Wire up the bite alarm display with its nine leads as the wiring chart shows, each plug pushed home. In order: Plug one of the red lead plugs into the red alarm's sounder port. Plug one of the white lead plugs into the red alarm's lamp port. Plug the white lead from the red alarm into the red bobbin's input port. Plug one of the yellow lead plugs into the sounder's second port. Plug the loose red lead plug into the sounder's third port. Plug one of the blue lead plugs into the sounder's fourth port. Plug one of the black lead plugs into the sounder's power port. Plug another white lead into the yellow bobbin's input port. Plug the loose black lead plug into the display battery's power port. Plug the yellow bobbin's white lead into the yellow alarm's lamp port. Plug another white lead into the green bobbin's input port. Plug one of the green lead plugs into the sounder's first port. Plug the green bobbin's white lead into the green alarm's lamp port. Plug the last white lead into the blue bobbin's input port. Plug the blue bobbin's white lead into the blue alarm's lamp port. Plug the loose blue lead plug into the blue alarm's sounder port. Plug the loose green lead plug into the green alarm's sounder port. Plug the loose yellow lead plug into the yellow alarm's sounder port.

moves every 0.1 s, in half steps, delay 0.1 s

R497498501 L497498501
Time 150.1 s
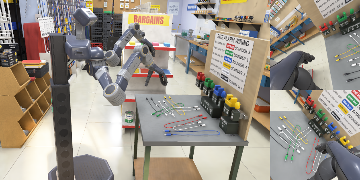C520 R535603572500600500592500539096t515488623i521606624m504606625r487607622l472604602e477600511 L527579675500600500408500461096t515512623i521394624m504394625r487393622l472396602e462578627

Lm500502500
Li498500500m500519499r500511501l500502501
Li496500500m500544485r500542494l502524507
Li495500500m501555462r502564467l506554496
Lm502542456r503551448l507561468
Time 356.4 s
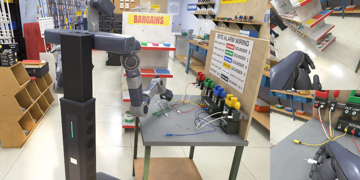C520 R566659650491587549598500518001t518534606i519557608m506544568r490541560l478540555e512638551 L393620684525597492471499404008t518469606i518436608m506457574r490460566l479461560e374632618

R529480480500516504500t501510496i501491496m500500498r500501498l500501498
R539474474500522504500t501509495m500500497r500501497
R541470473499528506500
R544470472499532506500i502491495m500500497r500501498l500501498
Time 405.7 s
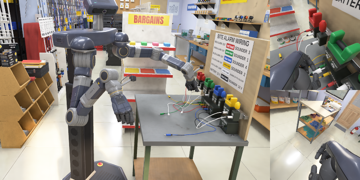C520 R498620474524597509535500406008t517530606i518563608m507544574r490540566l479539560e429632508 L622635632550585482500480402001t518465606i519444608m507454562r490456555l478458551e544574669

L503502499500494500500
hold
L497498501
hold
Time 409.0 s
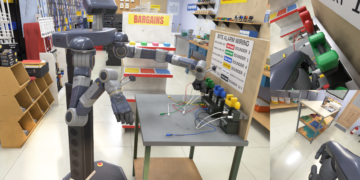C520 R497620474525597509535500406008t517530606i518563608m507544574r490540566l479539560e429632507 L631636632530594483510479403000t516464606i519444609m507454562r490456555l478458551e550574651

L514496504
L514496504
L515496505
L515496505
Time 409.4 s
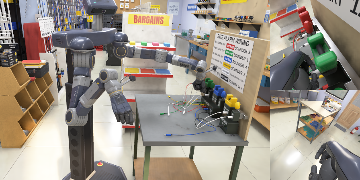C520 R498620474525597509535500406008t517530606i518563608m507544574r490540566l479539560e429632507 L632636632530594483510479403000t514464606i519444609m507454562r490456555l478458551e550574649

L512496503
L512494503
L514494504
L515494505
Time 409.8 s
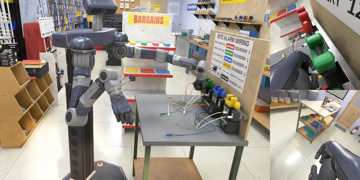C520 R497620474525597509535500406008t517530606i518563608m507544574r490540566l479539560e429632507 L632636632530594483510479403000t514464606i519444609m507454562r490456555l478458551e551574648

L517494506
L517494506
hold
hold
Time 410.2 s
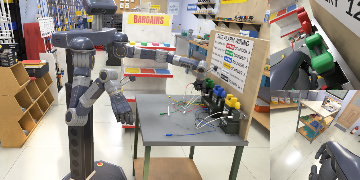C520 R497620473525597509535500406008t517530606i518563608m507544574r490540566l479539560e429632507 L633636632530594483510479403000t513463605i519444609m507454562r490456555l478458551e551574647

hold
L505496503
L497496501
L497496501
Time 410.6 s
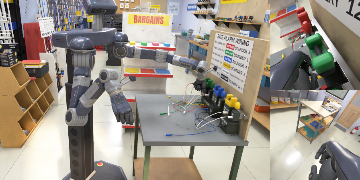C520 R498620474524597509535500406008t517530606i518563608m507544574r490540566l479539560e429632507 L633636632531594483510479403000t513463606i519444609m507454562r490456555l478458551e551574648

L497496501
hold
hold
Lt504486492i503515490
Lt502495497i501506497
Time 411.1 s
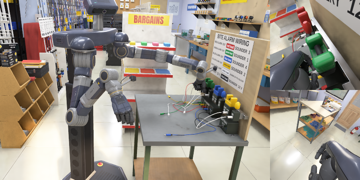C520 R498620474524597509535500406008t517530606i518563608m507544574r490540566l479539560e429632507 L633636632531594483510479403000t514464606i519444609m507454562r490456555l478458551e551574650

Lt500501500i500499500
Lt500502500i500498500
Lt500504501i500497500
Lt500505501i500496499
Lt502505500i499493499m500501505r500502504l501502503
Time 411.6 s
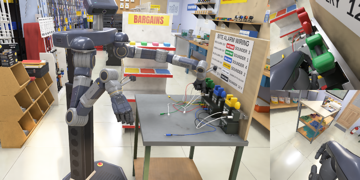C520 R498620474524597509535500406008t517530606i518563608m507544574r490540566l479539560e429632507 L633636632531594483509479403003t514466606i519441609m507454562r490456555l478458551e551574649

Lt503502500i499495499m500501506l501503505
Li499498500m500502508r500502506l501503505
Lm500501507r500501503l500501505
Li500501500
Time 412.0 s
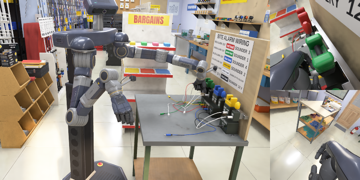C520 R498620474524597509535500406008t517530606i518563608m507544574r490540566l479539560e429632507 L633636632531594483509479403009t516470606i518436608m507456568r490459560l479461555e551574649

Lt501500500m500500503r500500502l500499503
Ll501500502
Lm500500501r500500502
Lr500500502
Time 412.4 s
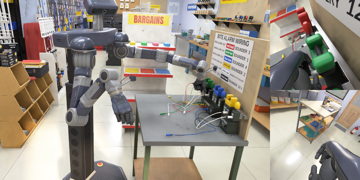C520 R498620474524597509535500406008t517530606i518563608m507544574r490540566l479539560e429632507 L633636632531594483509479403008t517470606i518436608m507457573r490459563l479461559e551574649

L496496500
L494492499r500500502
L488484501r500501501
L479476501r500501501e497482521
L468470498
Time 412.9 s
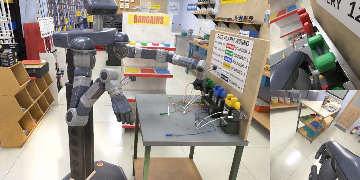C520 R498620474524597509535500406008t517530606i518563608m507544574r490540566l479539560e429632507 L632634632531594483510480403008t517470606i518436608m507457574r490459565l479461559e550573651

L454468499
L439474498
L430478498
L429488496
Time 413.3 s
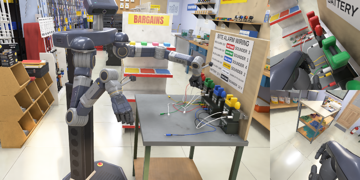C520 R498620474524597509535500406008t517530606i518563608m507544574r490540566l479539560e429632507 L622628631531594483509479403008t517470606i518436608m507457574r490460566l479461559e548569661

L435496496e484498534
L453498498e490496522
L470498499
L483500499
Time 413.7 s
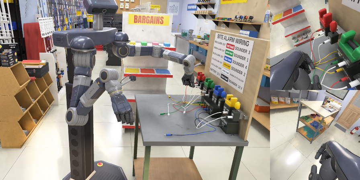C520 R498620474524597509535500406008t517530606i518563608m507544574r490540566l479539560e429632508 L609627630531593483509479403008t517470606i518436608m507457574r490460566l479461559e544569669

hold
hold
hold
Le503516495
